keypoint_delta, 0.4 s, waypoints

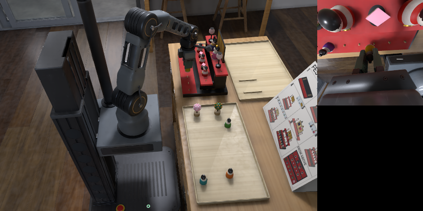R 98 869 1130, 0 100 -1, 15 -1 -99, 17. Base. Camera 962, -4 72 70, 100 6 0

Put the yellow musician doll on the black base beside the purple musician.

R498513579502500497494501506 B500500500
